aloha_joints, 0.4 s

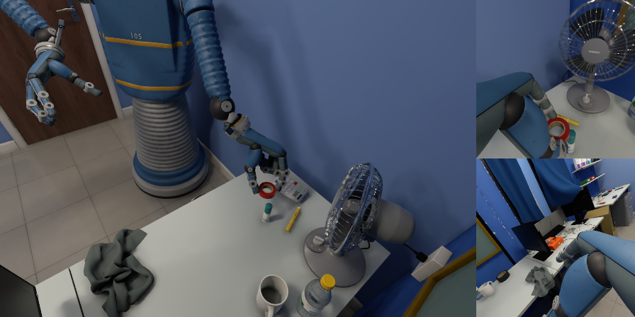R joints 126 27 32 129 -4 49 20, 658 -18 316, 28 78 -56, 95 -31 4, 154, tips 26 -17 196, 37 167 199, 7 168 200, -22 168 194. L joints 115 9 -19 80 113 28 -17, 780 698 149, 44 15 -88, 31 -95 0, 33, tips 27 -35 198, 27 -116 200, 11 -71 102, -19 -69 90. Torso joints 298. Camera 1355 623 817, -72 -4 -69, -12 99 6
[2.004, 0.157, -0.328, 1.395, 1.968, 0.492, -0.294, 0.21, 0.027, -0.035, 0.198, 0.027, -0.116, 0.200, 0.011, -0.071, 0.102, -0.019, -0.069, 0.090, 2.195, 0.469, 0.564, 2.259, -0.074, 0.852, 0.355, 1.00, 0.026, -0.017, 0.196, 0.037, 0.167, 0.199, 0.007, 0.168, 0.200, -0.022, 0.168, 0.194, 0.298]

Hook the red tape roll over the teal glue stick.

[1.931, 0.213, -0.271, 1.226, 2.029, 0.553, -0.411, 0.11, 0.027, -0.046, 0.197, 0.028, -0.106, 0.198, 0.011, -0.071, 0.102, -0.019, -0.069, 0.090, 2.195, 0.471, 0.564, 2.259, -0.076, 0.851, 0.355, 1.00, 0.026, -0.017, 0.196, 0.037, 0.167, 0.199, 0.007, 0.168, 0.200, -0.022, 0.168, 0.194, 0.298]
